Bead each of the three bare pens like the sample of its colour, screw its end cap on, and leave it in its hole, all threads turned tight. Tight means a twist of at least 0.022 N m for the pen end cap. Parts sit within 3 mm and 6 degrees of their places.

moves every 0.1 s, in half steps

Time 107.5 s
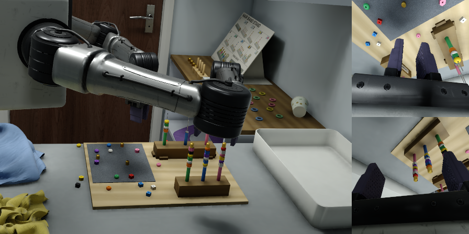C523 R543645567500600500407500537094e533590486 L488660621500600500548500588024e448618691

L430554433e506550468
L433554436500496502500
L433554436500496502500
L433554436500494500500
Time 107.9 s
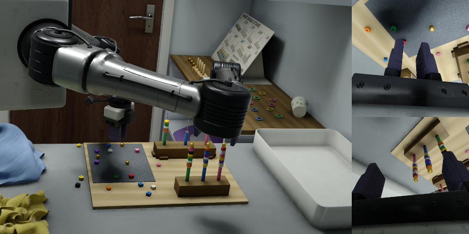C523 R543645567500600500407500537094e533590486 L473672607500600500545500589024e449630684

L432554434
L432554434500496500500
L433554436500496500500
L435554439498496500500
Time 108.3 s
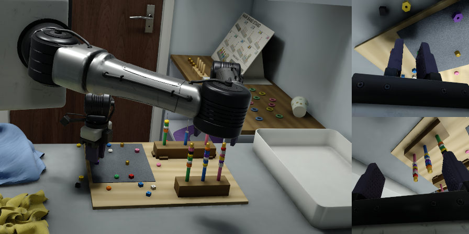C523 R543645567500600500407500537094e533590486 L457685591500600501541499591024e447643672

L445544449498496500500e484544455
L463528466
L484514482
L492508492
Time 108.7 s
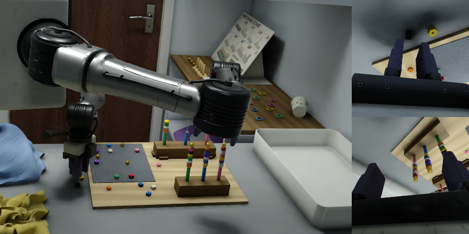C523 R543645567500600500407500537094e533590486 L448692583500600500540500592024e444650665

hold
hold
L500500500
hold
hold
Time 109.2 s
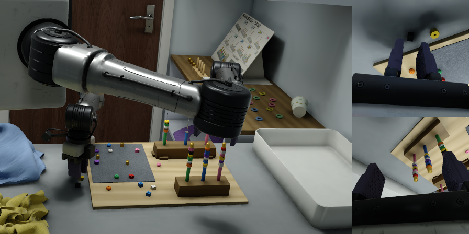C523 R543645567500600500407500537094e533590486 L447693583500600500540500592024e444651664

L502522500500496500500
L504542501500492500500
L502546500500490500500
L500538498500492500500
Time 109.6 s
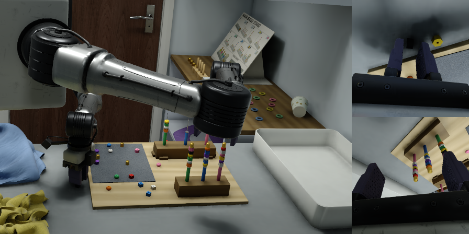C523 R543645567500600500407500537094e533590486 L448699583500600500535500594024e441653664

L500528500
L500518500
L500508500
hold
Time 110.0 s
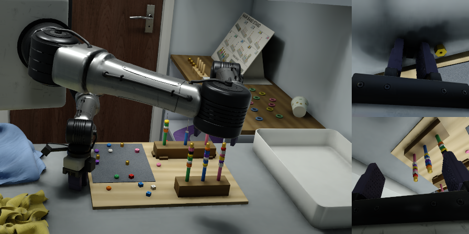C523 R543645567500600500407500537094e533590486 L448704583500600500534500594024e439654664

hold
L502500500500500500484
hold
L500500500
hold
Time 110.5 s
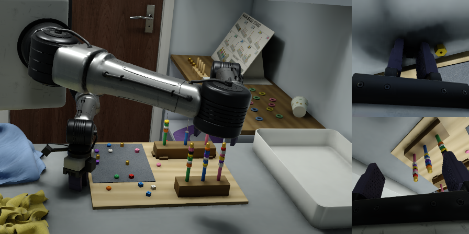C523 R543645567500600500407500537094e533590486 L448704583500600500534500594024e440654664

hold
hold
hold
hold
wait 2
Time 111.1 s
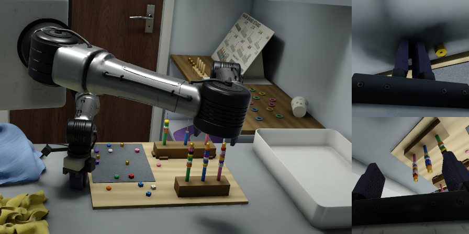C523 R543645567500600500407500537094e533590486 L448704583500600500534500594010e439654664

L502478500
L505454505500498500500e517486506
L522434520500494500500e522474520
L540426539500488500500e518464533
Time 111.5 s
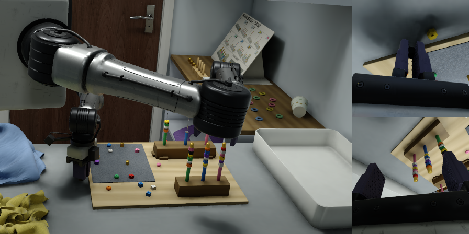C523 R543645567500600500407500537094e533590486 L451693585500600500531500595010e442651666

L556432555500482500500e513456547
L566444566500480500500
L571450569500480500500
L571452569500480500500
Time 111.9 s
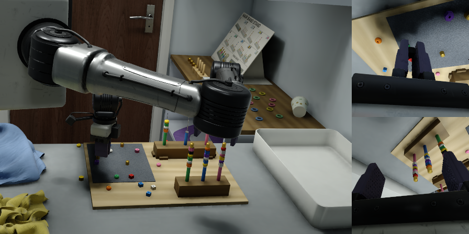C523 R543645567500600500407500537094e533590486 L465681599500600499517500599010e444641677

L571452569502480500500
L570452569502480500500
L571452569500482500500
L571454569500482500500
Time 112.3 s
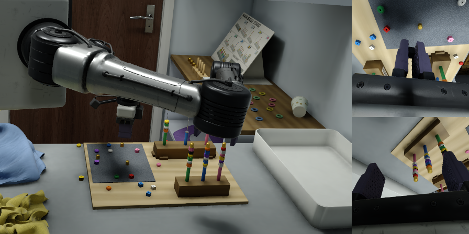C523 R543645567500600500407500537094e533590486 L479672612500600500504500600010e444632686

L572454567500480500500e505452530
L570454567500480500500
L571454569500480500500
L571460571500480500500
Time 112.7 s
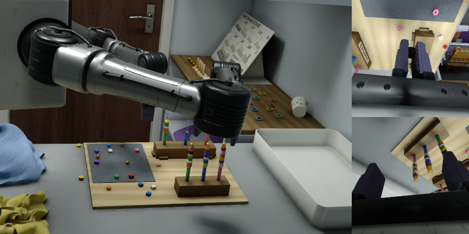C523 R543645567500600500407500537094e533590486 L496660628500600500488500599010e445622691

L573470570500482498500
L570482567500482498500
L552492550
L531498532502496500500
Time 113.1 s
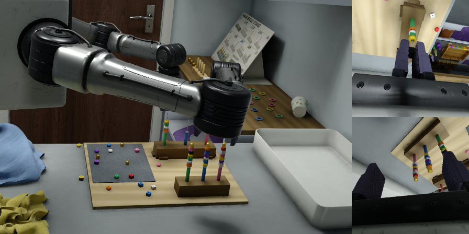C523 R543645567500600500407500537094e533590486 L508657640500600499478501598010e446617693

L517500516
hold
L502502500
L500502500
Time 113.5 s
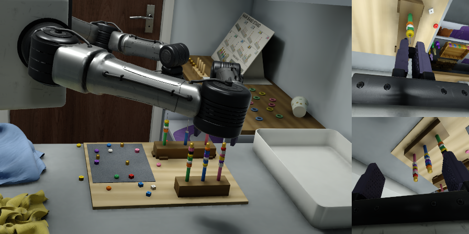C523 R543645567500600500407500537094e533590486 L511657642500600500478500597010e447617693

hold
hold
L500510500
L502518500
L500520498
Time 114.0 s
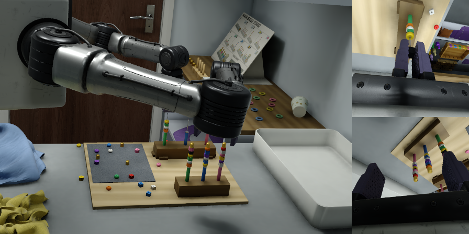C523 R543645567500600500407500537094e533590486 L511660642500600500478500597010e447618692

L500518498
L502522500
L501526502
L496536499
